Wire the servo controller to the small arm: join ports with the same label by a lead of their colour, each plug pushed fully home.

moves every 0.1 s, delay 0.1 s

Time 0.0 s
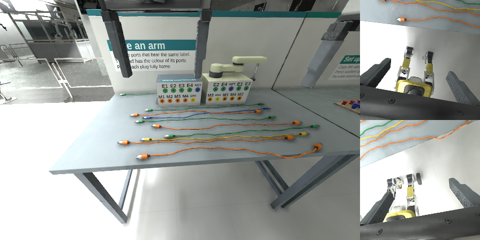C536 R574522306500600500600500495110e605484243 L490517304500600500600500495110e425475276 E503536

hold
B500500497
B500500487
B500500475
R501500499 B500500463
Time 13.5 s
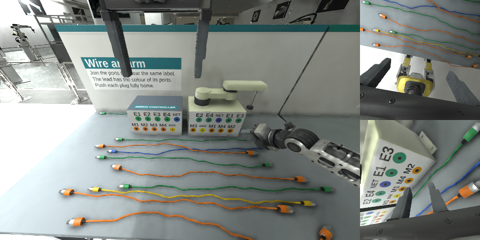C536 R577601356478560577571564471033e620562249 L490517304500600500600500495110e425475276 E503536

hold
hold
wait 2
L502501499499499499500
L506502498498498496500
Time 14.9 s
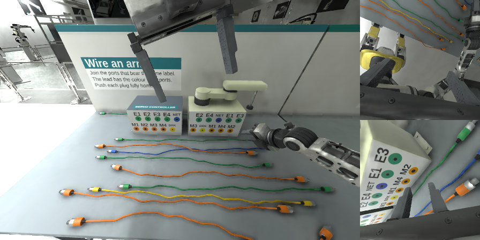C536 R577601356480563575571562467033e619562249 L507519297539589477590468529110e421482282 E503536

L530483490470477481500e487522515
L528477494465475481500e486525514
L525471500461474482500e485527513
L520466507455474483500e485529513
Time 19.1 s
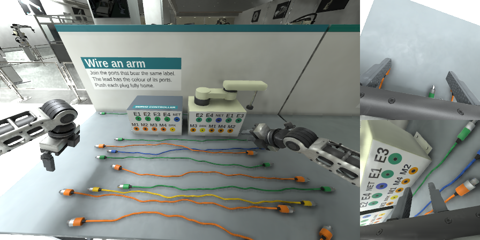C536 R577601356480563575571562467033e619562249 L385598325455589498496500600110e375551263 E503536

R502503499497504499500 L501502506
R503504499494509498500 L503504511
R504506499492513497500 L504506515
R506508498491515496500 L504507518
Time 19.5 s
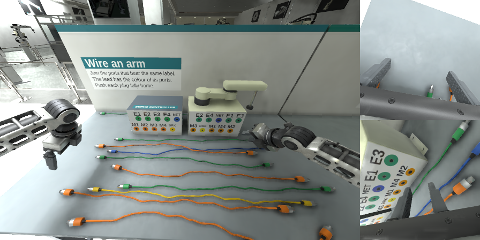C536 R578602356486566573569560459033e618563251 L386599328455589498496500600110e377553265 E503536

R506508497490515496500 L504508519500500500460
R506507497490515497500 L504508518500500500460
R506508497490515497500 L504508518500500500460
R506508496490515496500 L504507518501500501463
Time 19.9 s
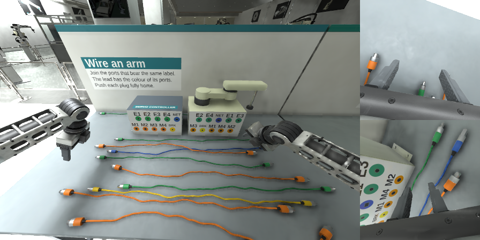C536 R581605354505577564560549437033e614567257 L387602335455589498496500600070e381556272 E503536

R505507496490515496500 L504508518
R505507496490515496500 L504508518500500500500
R505507496489515496500 L504509517
R505507496490515496500 L504509517
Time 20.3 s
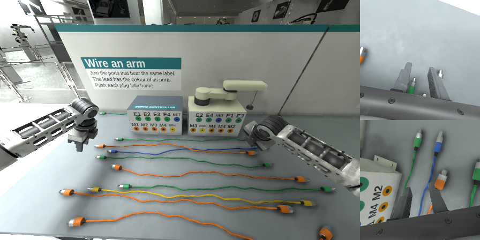C536 R583609353522585548546535418033e608570265 L389606343455589498495500600033e387559278 E503536

R505506495490515497500 L504509517
R505506495490515497500 L504509518
R504506495490515496500 L504509517
R504506495490515496500e483497518 L504510517
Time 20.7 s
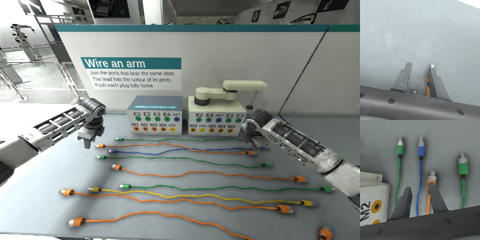C536 R585612351535589528527519406033e601571273 L391610351455589497495500600033e393561284 E503536

R504506495490515496500e483496518 L504510517
R503505496492513497500 L504508515
R502504497494510498500 L503506511
R502502498496506499500 L501503506
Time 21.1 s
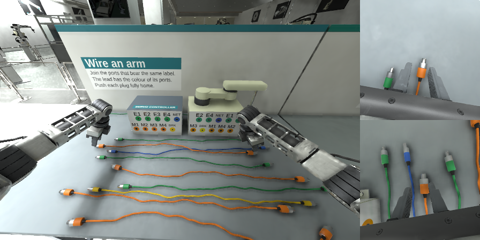C536 R587614349544590506506504400033e594570280 L393614358455589497495501600033e400562289 E503536

R501500499 L500502502
hold
R500500500500500500500
hold
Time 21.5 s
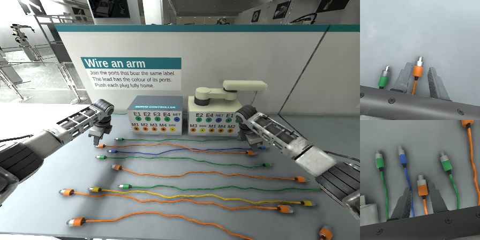C536 R587615348545589500500500400033e592569282 L393615360455589498496500600033e401562291 E503536

hold
R500503500500501500500 L500503500
R500508499500503500500 L500508500
R500513499500503500500 L501513500
R500515499500503500500 L501515500
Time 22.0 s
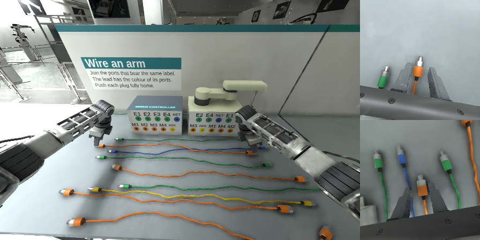C536 R587616348545589499498500400033e591570282 L393617360455589498495500600033e402562291 E503536

R500514499 L501514500
R500511499500501500500 L500511500
R501508499 L500507500
L500504500
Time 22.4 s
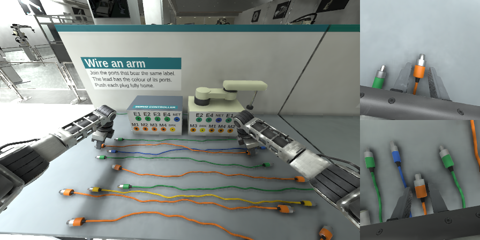C536 R587622348545589498495500400033e590572282 L393622360455589498495500600033e403565291 E503536

R500501500
hold
R500500500500500500467 L500500500500499500467
hold
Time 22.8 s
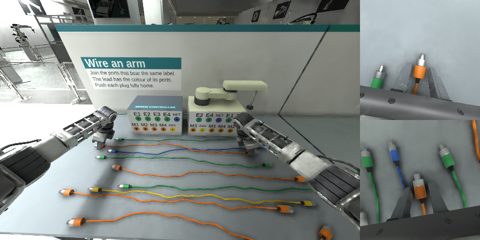C536 R588623347545589498495500400033e589573282 L393623360455589498495500600033e404565291 E503536

hold
hold
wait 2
R500490500 L500489499
R500480501500499500500 L501478499500502500500
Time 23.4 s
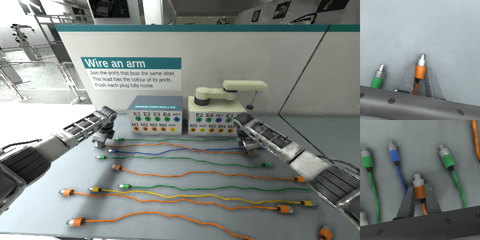C536 R588623347545589498495500400020e589573282 L393623360455589497495500600019e404565291 E503536

R498475501500492500500 L501475500500509500500e486489495
R496476502500485500500 L502477500500516500500
R495476503500482500500 L504478500500518500500
R493476503500482500500 L506478500500519500500
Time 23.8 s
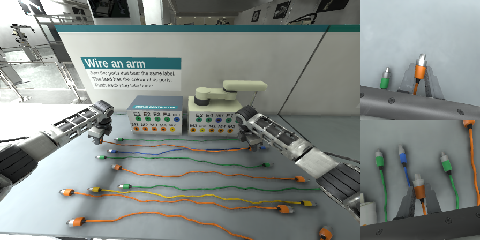C536 R587614348545589503507500400020e593570281 L394614359454589504508500600019e398561288 E503536

R490478504500482500500 L508479499500519500500
R487481504500481500500e508490500 L510481498500519500500
R483485504500481500500 L515485499500519500500
R479490503500482500500 L519488500500519500500
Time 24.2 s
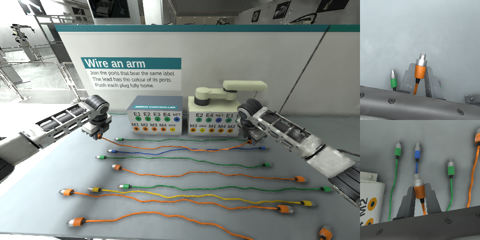C536 R583604350543589516534500406020e597566280 L397605359457589517536500593019e392558284 E503536

R476495503500482500500 L521493500500519500500
R474498504500481500500 L523498499500520500500
R474501503500481500500 L524501499500520500500e496498496
R475502503500482500500 L524503500500519500500e497498497
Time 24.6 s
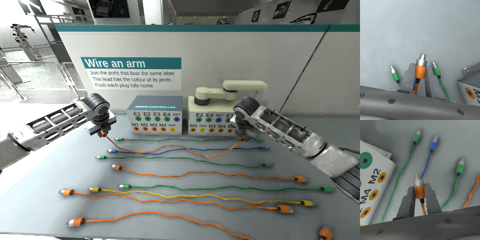C536 R572601351537589527559500419020e597565281 L407601359464589529562500579019e389558281 E503536

R474504503500482500500 L524503500500519500500
R474505503500482501500 L524505500500519500500
R475505502500481501500 L524506501500519500500
R475505502500481500500 L524506501500519500500
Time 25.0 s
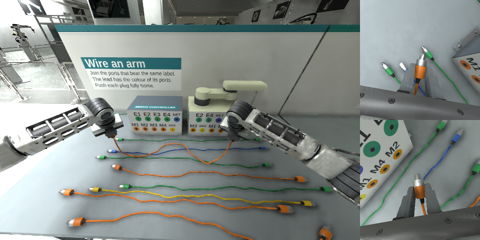C536 R561603353528589536579500439020e595566281 L417603359473588538582500558019e388558280 E503536

R475506504500482500500 L524506503500519500500
R476508507500482500500 L522508506501519500500
R479510511500482500500 L520510509501520499500
R482510514501481500500 L518510512500520500500
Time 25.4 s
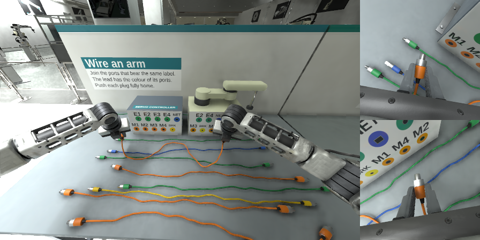C536 R550606355516589543593500464020e593567282 L427606360485588545595500532019e389559280 E503536

R485510517501481500500 L515510515500519500500
R489512519500483500500e495497505 L511511517500518500500
R494512521500488501500 L507512519500513500500
R498511522500494501500 L504512521500507500500
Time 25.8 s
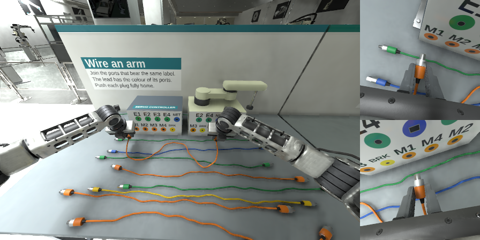C536 R544611362505589546600500490020e591567284 L434611366499588547600500503019e391561283 E503536

R499510518500497500500 L502510518
R500507513 L501507513
R500503506 L500503507501500500500
hold
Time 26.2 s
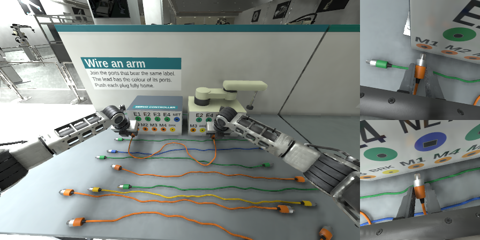C536 R543615370501589546600500497020e586567287 L435615374502588547600500496019e397563286 E503536

hold
hold
hold
R501499503 L500500503
R502499506 L500499506
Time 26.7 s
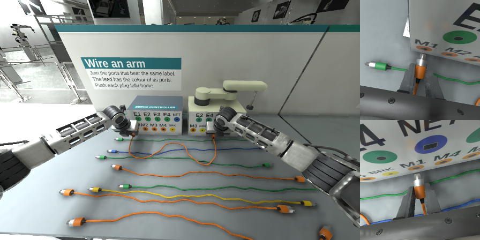C536 R543615370501589546600500497020e586567287 L435615374502588547600500496019e397563287 E503536

R501499507 L500499506
R500499506 L500500505
R500499506501500500500 L500500505
R500500506 L500500506e504496506
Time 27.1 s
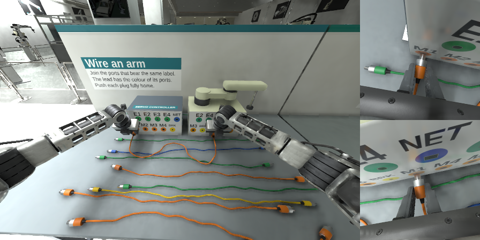C536 R544614373501589546600500497020e584567288 L435615377502588547600500496019e398563288 E503536

R500500508 L500500508
R501500510 L500500510
R501500508 L500500508500500500500
hold
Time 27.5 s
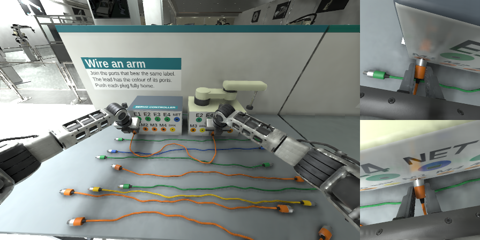C536 R544615376501589546600500497020e582566290 L435615380502588547600500496019e401562291 E503536

hold
hold
R501499504 L500500504
R501499506 L500499506
R501499508501500500500 L500499508
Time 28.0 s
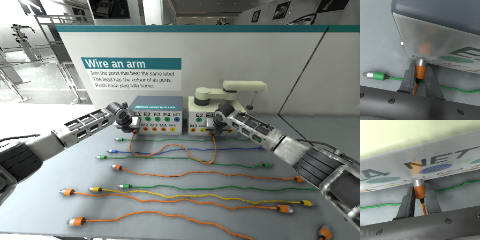C536 R544615376501589546600500497020e582566290 L435615381502589546600500496019e401562291 E503536

R501499509 L500499509
hold
hold
R501500505 L500500505
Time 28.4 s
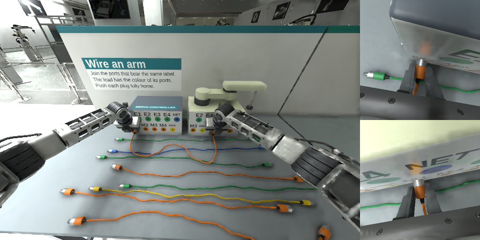C536 R544615377501589545600500497020e581566291 L435615381502589545600500496019e402561293 E503536

R500500502 L500501502
R500500501500500500500 L500500501
R500500500499500500513 L500500500500500500513
hold
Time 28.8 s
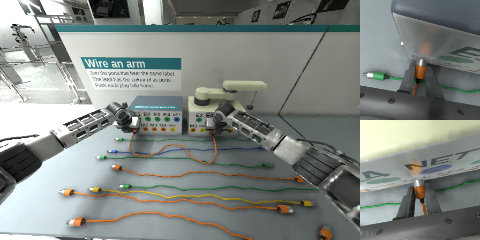C536 R544615376501589545600500497020e582566290 L435615380502589546600500496019e401562291 E503536

hold
hold
hold
hold
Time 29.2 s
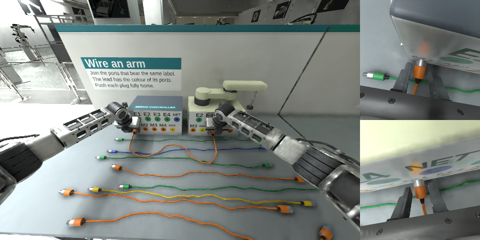C536 R544614376501589545600500497033e581566290 L435615380502589546600500496032e401561291 E503536

R500493492 L500494494
R501484483 L499487486500499500500
R504476475500504500500 L498481480500497500500
R508474469500510500500e522495490 L498480477500494500500
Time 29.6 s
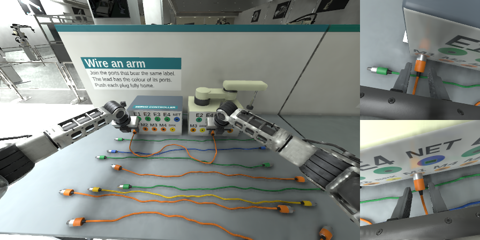C536 R544610371501589545600500496033e585565289 L435611376501589546600500497032e399561289 E503536

R515479469500515500500e522495489 L498483479500489500500
R523487471500518500500e521496488 L498488482500486500500
R531495475499519500500e519500486 L498492483499484500500
R535500478499519500500e519502484 L497495482499484500500
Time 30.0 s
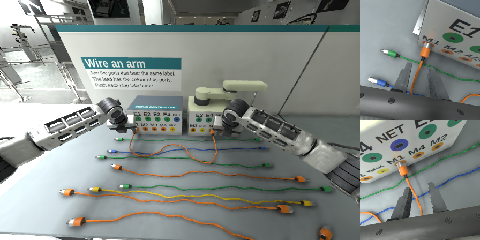C536 R552602358511589544596501474033e594564284 L434604367494589546599500514032e393559285 E503536

R536502479500519500500e518501484 L496498482500484500500
R536502479500520500500 L496500481500484500500
R536503479500520500500 L497502481500484500500
R535504479500519499500 L497504482500484500500
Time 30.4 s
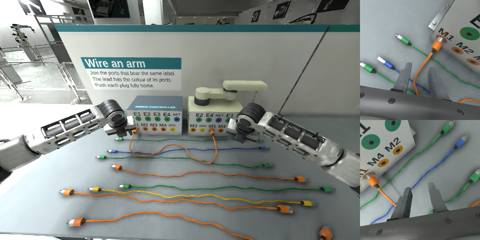C536 R567602349523589539585501447033e602564276 L432603359483589543593500538032e392559284 E503536

R535504479499519499500 L497505482499484500500
R535503480499519500500 L497505482499484500500
R535503479500519500500 L497506482500485500500
R535503479500519500500 L497507481500485500500e500503498
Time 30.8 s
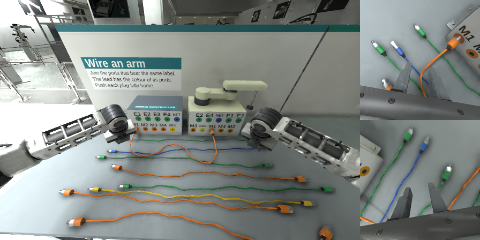C536 R583604339534589530566500425033e609564269 L431606351473589537581500559032e392561283 E503536

R535503479500519500500 L497507481500484500500e501503499
R535503479500519500500 L497507482500484500500
R535505478500519499500 L498508481500484500500
R534506479500519499500e511492484 L497507481500484500500
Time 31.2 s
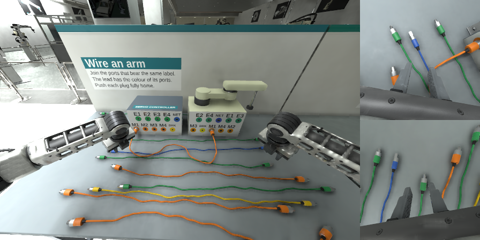C536 R598606330541589519542501409033e615562260 L429609343465589530564500576032e392563282 E503536

R533508479500519500500 L497507482499484500500
R533510479500519500500 L497507482499484500500
R533513479499519500500 L498508481500484500500
R531514481499519500500 L498508482500485500500
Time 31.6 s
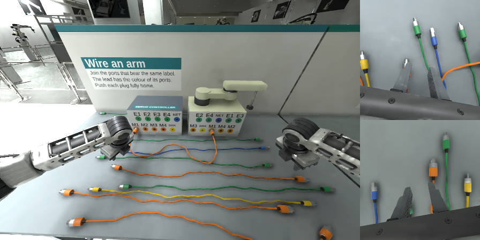C536 R613610320545589507514501401033e619560253 L428612335459589520544500590032e393566281 E503536

R524513484500515500500 L498506486500488500500e500502499
R517509489500510500500 L499504490500491500500e499498501
R509504494500506500500 L499502494
hold
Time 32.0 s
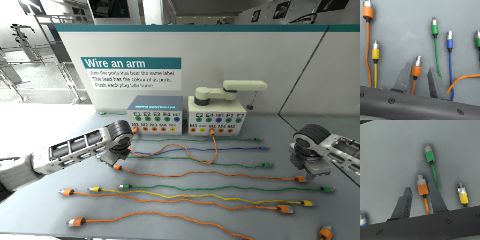C536 R622614314545589497493500400033e621558248 L428614329456589513528500596032e393567280 E503536

hold
hold
R500506500500498500500 L500505500500499500500
R500511500500497500500 L500511500
R500515500500497500500 L501515499500499500500
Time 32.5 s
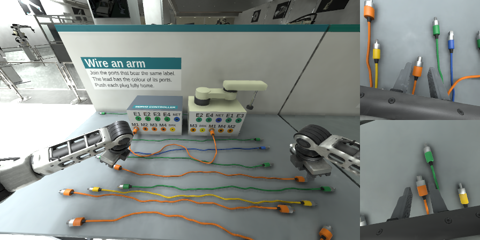C536 R622615314545589497493500400033e621559248 L427615329456589513528500596032e393568280 E503536

R500516499 L501516499500499500500
R500514499500499500500 L501515499
R500510500 L501511500
R500507500 L500506500
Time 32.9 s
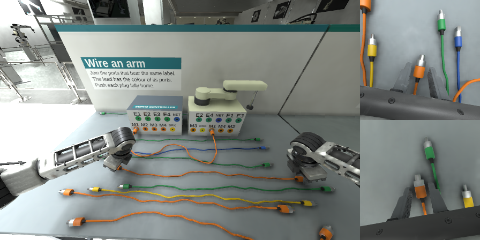C536 R623621314545589498496500400033e621561247 L428622328456589512526500596032e394570279 E503536

L500503500
hold
R500500500
R500500500500500500467 L500500500500500500467
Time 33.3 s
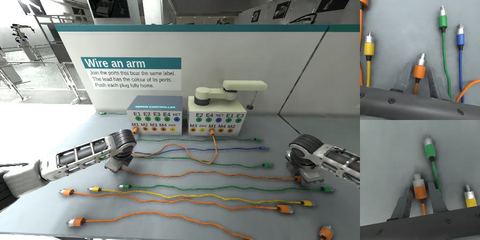C536 R623623314545589498496500400033e620561247 L428623328456589512526500596032e394571279 E503536

hold
hold
hold
hold
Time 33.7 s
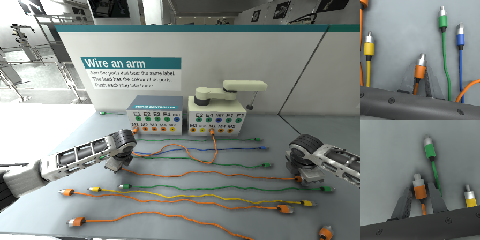C536 R623623314545589498496500400033e620561247 L428623328456589512526500596019e394571279 E503536

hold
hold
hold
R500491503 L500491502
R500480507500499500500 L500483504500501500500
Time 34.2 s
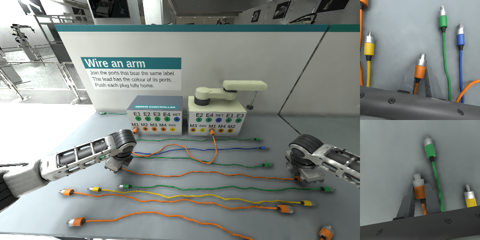C536 R623623314545589498496500400019e620561247 L428623328456589512527500596019e394571279 E503536

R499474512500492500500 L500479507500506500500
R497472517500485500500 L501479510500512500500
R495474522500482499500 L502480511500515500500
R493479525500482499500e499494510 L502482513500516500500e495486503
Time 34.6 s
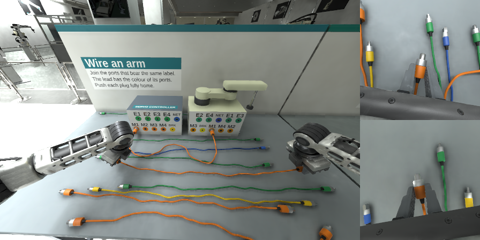C536 R622612320545589505511500401021e621559249 L428614332458589517538500592019e393568280 E503536

R490483527500482500500 L503484515500516501500
R489484528501482500500 L503485516500515501500
R485486527501481500500 L504486517500516500500
R481489525500481500500 L504487518501516500500
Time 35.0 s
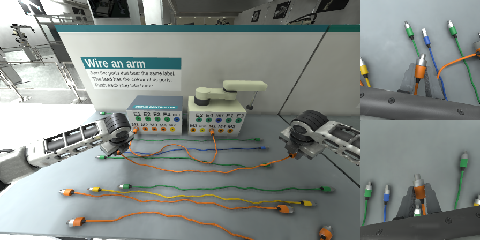C536 R617604332542589518538500408020e620557254 L430607338462589527559500581019e392563282 E503536

R476493523500482500500 L505488518501516500500
R473496520501482500500 L507489518500516500500
R470498517501481500500 L509492518500516500500
R468500515500481500500 L512495518501516500500
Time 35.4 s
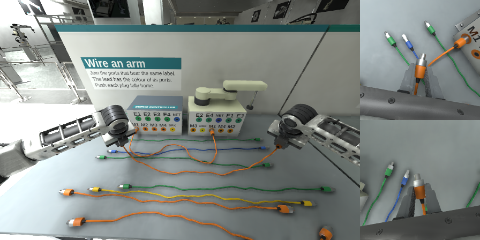C536 R607601341536589529563500422020e617559259 L432602346470589536577500564019e391560283 E503536

R468502513500482500500 L514499516500516500500
R468504511500482501500 L516503515500516500500
R468505510500482501500 L517506513501516500500
R467505509500481500500 L517509512501516500500
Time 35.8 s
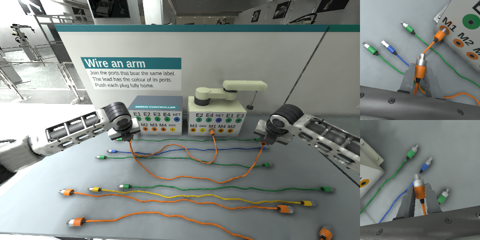C536 R593602347526589538582501442020e614561263 L439602353480588542590500544019e393559285 E503536

R467505509500481500500e494502508 L514511513500516500500
R468506510500482500500e493501510 L512510514500516500500
R470508514500482500500 L510510516500515500500
R473510518500482500500 L509510517500515500500
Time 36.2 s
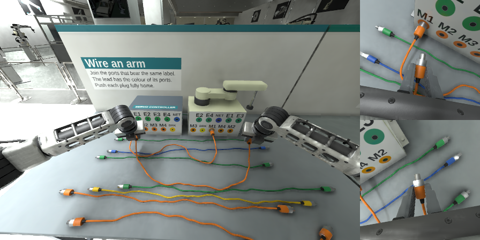C536 R578605352515589544595500467020e611562267 L445607359490588546598500521019e395561287 E503536

R479513522500482500500 L507510517500516500500e503498503
R485514525501482500500 L505510518501515500500e503497504
R492513526501488500500 L503511520501510499500
R497513524500494500500 L502512520500505500500
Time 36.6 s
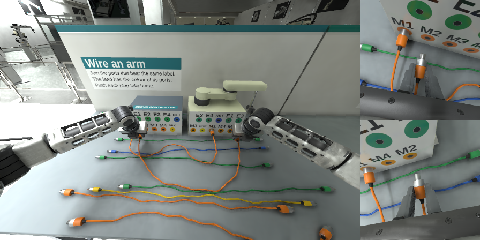C536 R570611362503589546600500493020e605564273 L448611367500588548600500499019e397560288 E503536

R499510519 L501509516
R500507513 L501505511500500500500
R501503507 L500502506
hold
